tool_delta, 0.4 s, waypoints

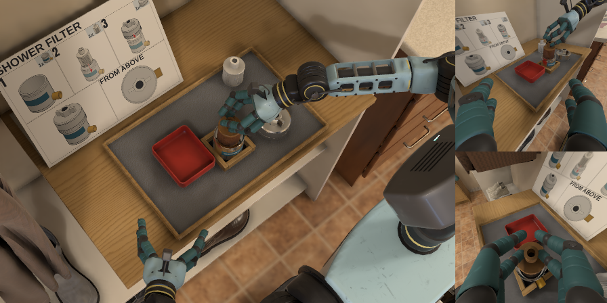R 76 1241 668, -80 58 -14, -17 0 99, 10, tips 18 -14 131, 19 13 131, -19 18 132, -19 -18 132. L -46 1224 378, 10 38 92, 99 7 -14, 112, tips 19 66 131, 19 -66 131, -19 -66 131, -19 66 131. Base. Camera 1400, 5 90 43, 100 -6 0

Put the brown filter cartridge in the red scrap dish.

R566491520497500503502t500499500i500501501m500493498r500508497 L500500500500500500500 B500500500
